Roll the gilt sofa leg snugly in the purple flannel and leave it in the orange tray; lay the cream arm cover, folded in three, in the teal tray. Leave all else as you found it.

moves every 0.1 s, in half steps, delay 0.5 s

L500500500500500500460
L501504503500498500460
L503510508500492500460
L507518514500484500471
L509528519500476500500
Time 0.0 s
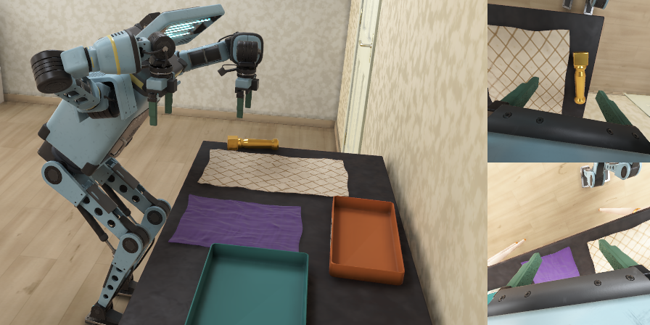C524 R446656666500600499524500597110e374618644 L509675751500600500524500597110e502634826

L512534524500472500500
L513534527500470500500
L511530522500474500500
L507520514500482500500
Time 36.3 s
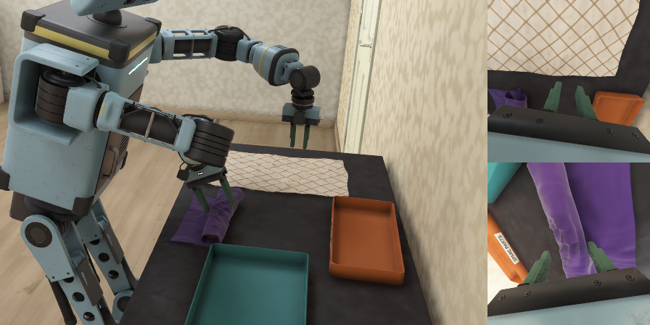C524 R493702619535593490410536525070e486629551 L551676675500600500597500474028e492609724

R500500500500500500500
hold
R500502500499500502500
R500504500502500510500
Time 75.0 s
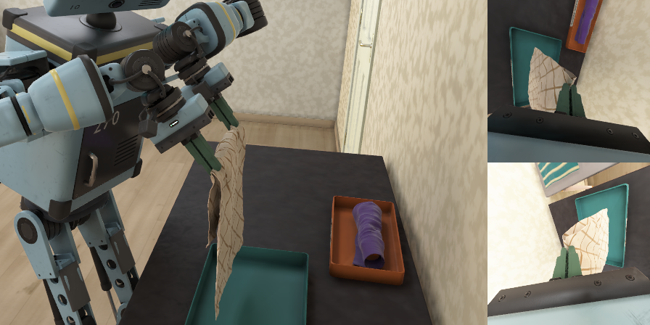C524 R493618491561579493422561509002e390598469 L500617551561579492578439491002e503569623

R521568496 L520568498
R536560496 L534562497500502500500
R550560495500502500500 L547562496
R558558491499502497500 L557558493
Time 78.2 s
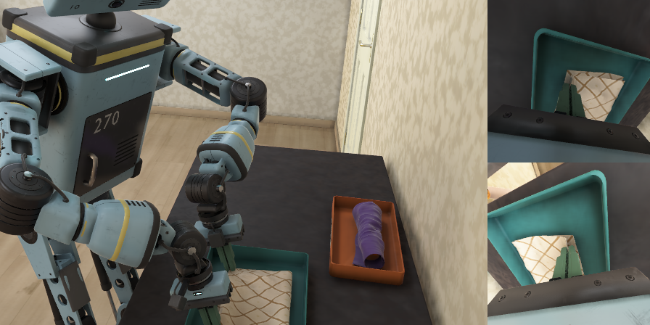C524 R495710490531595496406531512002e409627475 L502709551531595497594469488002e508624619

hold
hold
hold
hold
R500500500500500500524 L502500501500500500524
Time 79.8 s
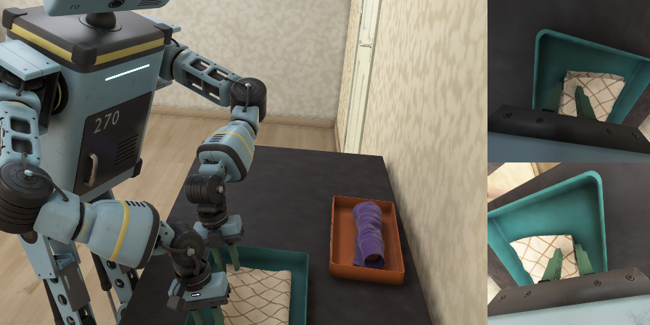C524 R495709490531595496406531511026e408627475 L502708551531595497594469488026e508623619

R477396503502500510500 L478396502502500510500e509442510
R477396503501500509500 L478398502502500510500e505446509
R477418503501500509500 L481418503501500509500
R485440500501500507500 L488440502501500507500
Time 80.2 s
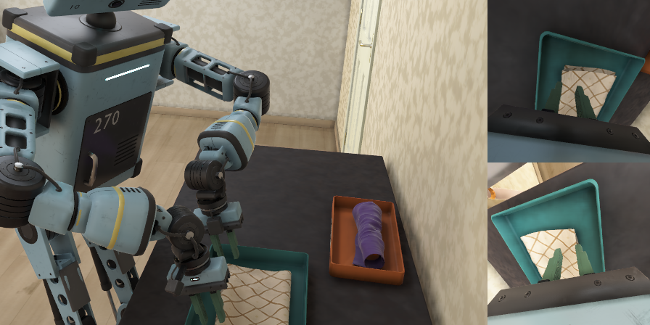C524 R493696491530595496405530511026e405620473 L501695551529596496595471488026e511614621

R493468501 L493466501
R497488501501500503500 L496486498
R500498500
L500500500
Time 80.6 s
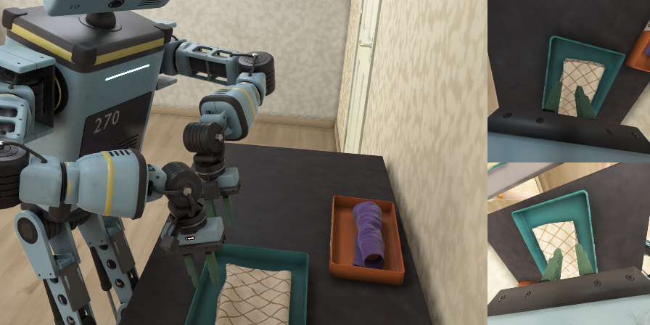C524 R488674491524597497404524512026e401611471 L496673552523597497597477488026e513603623

hold
R500500500
hold
hold
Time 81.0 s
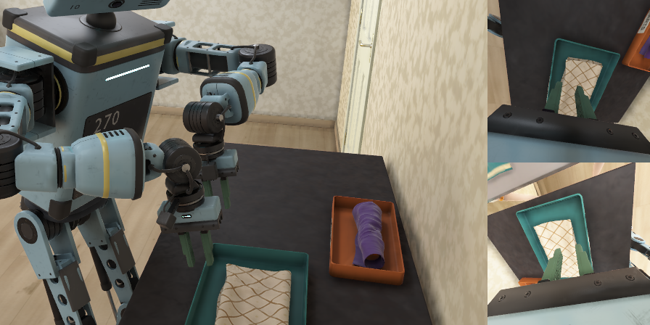C524 R487668491521598498403521512026e401610471 L494667552520598497597480488026e513601623

hold
hold
hold
hold
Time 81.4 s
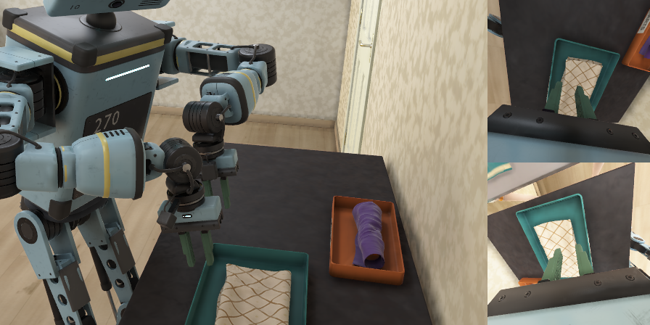C524 R487668491521598498403521512026e401610471 L494667552520598497597479488026e513601623

hold
hold
hold
hold
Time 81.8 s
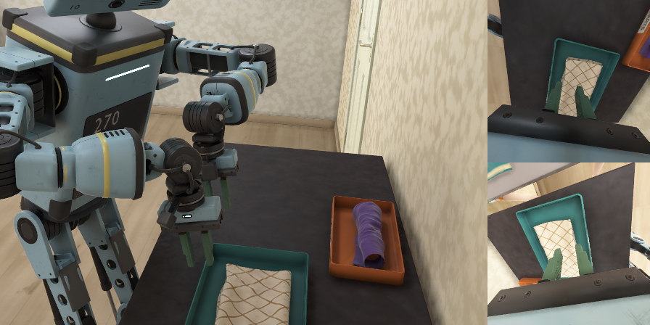C524 R487668491521598498403521512026e401610471 L494667552520598497597479488026e513601623

done
